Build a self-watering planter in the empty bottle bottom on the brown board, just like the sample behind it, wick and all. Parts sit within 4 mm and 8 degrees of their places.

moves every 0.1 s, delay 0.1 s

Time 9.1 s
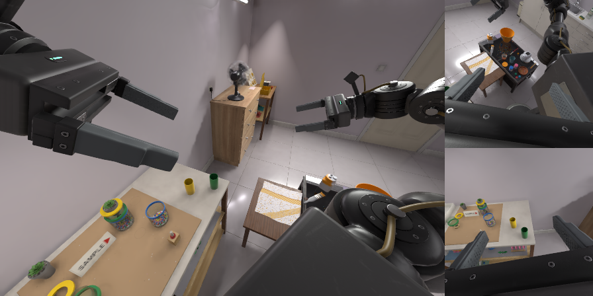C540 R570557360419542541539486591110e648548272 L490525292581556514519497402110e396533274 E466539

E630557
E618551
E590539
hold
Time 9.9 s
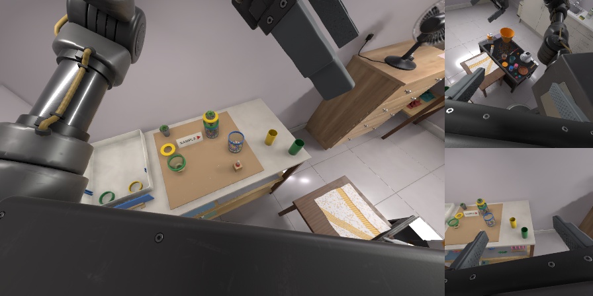C557 R640551288465542584589486544110e642542171 L534519289571556458451497413110e451527336 E507557

hold
hold
L502505511500499500500e489499501
L503513523500498501500e476501503
L496525532499497501500e461506504
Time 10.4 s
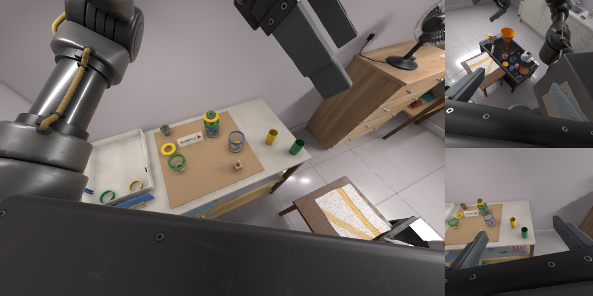C557 R640551287465542584589486544110e642542170 L535521292571557458451497413110e450527337 E507557

L485536534499496501500e451511503
L477544532499494502500e449520503
L473545528500493502500e456528502
L472546523500492502500e463534500
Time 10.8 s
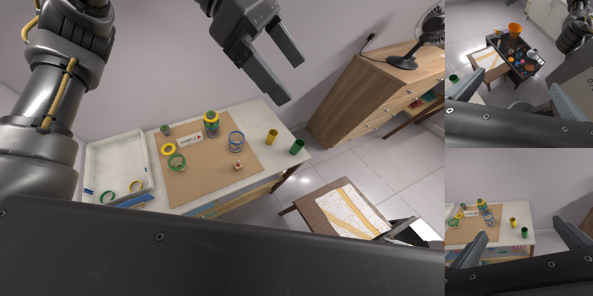C557 R640551287465542584589486544110e642542170 L529536304572558462457494410110e432531338 E507557

L472546521499492503494e463533497
L472545521499491503500e463532494
L470547521499490504500
L468546519499489504500
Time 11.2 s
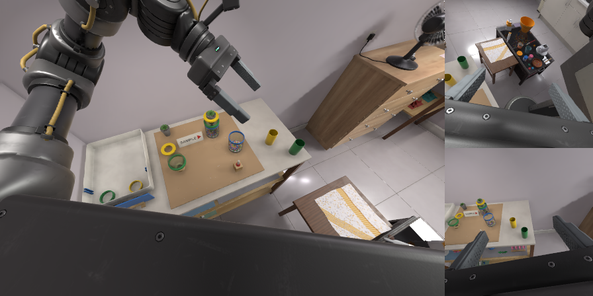C557 R640551287465542584589487544110e641542170 L517555314574560471469492405104e416545337 E507557

L468546518499488504500
L468547518499487505500e460518483
L468546517498487505500e459514480
L467545517498486505500
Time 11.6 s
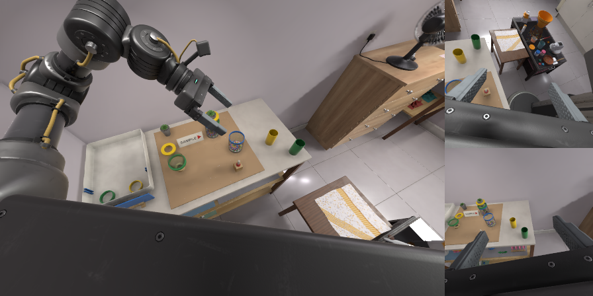C557 R640551287465542584589486544110e642542170 L505575321574565483487489401104e400556331 E507557

L467546516499485506500
L466547516499484506500
L466547515498483506500
L466546515498482506500
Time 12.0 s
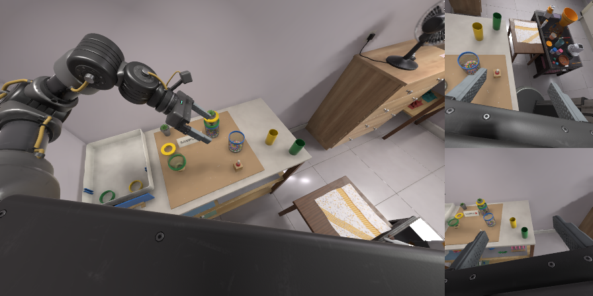C557 R640551287465542584589486544110e642542170 L490594328571570497510487401104e386564322 E507557

L466545514498481507500
L466545513498481507500
L467543513498481507500
L468541512498481507500
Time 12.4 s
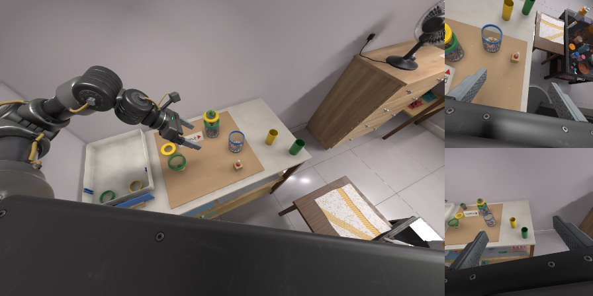C557 R640551287465542584589486544110e642542170 L476613334563576513537486408104e376572313 E507557

L468540510498481507500
L469539509499481507500
L469538508499481507500
L470536507498481507500
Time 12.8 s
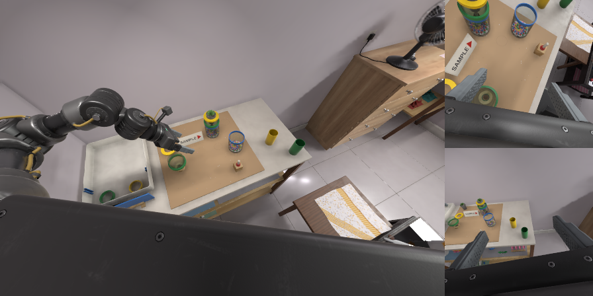C557 R640551287465542584589486544110e642542170 L464629338550582527561488422104e371577305 E507557

L470536507498481507500
L471534505498482506500
L471534503498481506500
L472532501499481507500e500508495
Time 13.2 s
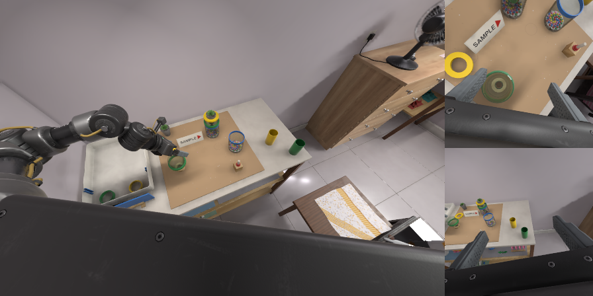C557 R640551287465542584589486544110e642542170 L451644341534587535581492441104e369582300 E507557

L474531499499482507500
L479524497499485506500
L484517495499488504500
L491509496
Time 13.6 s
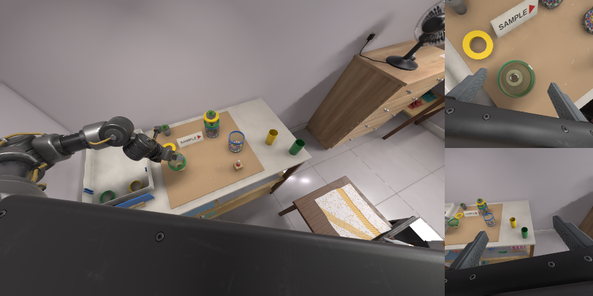C557 R640551287465542584589486544110e642542170 L441655340517590540593499462104e369585298 E507557

L497503498499498501500
hold
L500499500500500500500
hold
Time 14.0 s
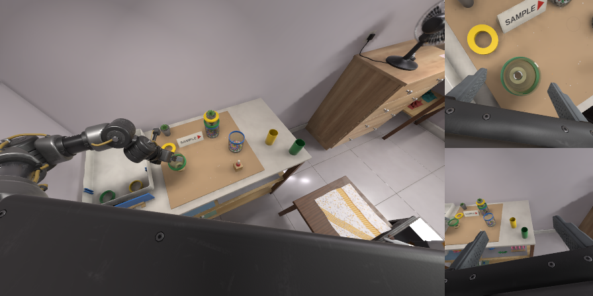C557 R640551287465542584589486544110e642542170 L440657340515591540594500466104e370586298 E507557

L500500500
hold
L502505500
L506513500
L508522502
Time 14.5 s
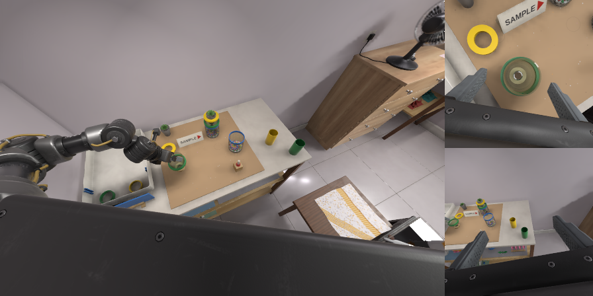C557 R640551287465542584589486544110e642542170 L440658340515591540594500465104e369587298 E507557

L507529504
L504529506
L502523505
L501514503
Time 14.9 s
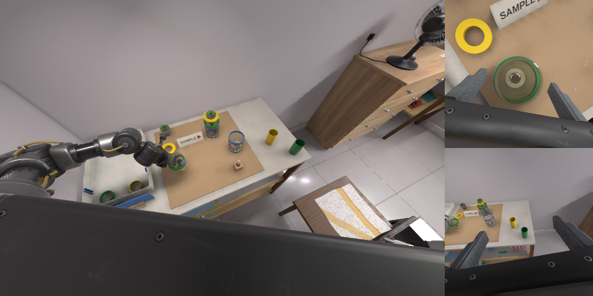C557 R640551287465542584589486544110e642542170 L443668341514591539594500466104e372593296 E507557

L500506501
hold
hold
L500500500500500500468
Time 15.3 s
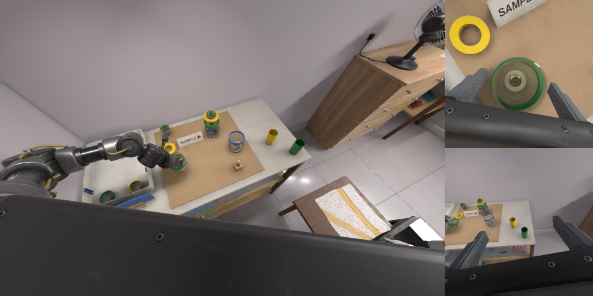C557 R640551287465542584589486544110e642542170 L443672342515591540594500465104e373595295 E507557

hold
hold
hold
hold
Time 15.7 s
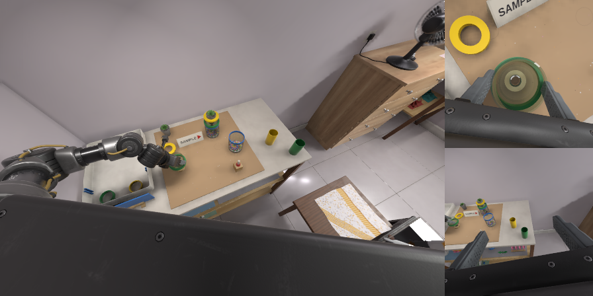C557 R640551287465542584589486544110e642542170 L443672342515591540594500465079e373595295 E507557

hold
R497505503498499500500 L499494500
R493515509496498499500 L499484500
R486527515493496498500 L504474502500501500500
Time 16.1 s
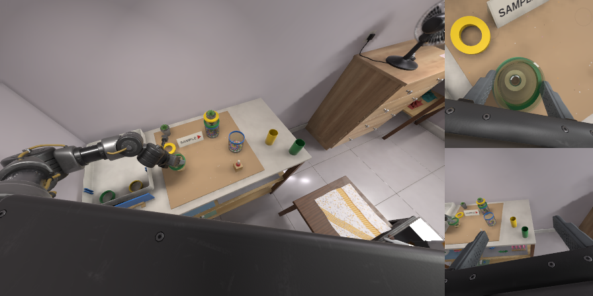C557 R639552288464543583589487545110e642542171 L443670342515591540594500465074e373595295 E507557

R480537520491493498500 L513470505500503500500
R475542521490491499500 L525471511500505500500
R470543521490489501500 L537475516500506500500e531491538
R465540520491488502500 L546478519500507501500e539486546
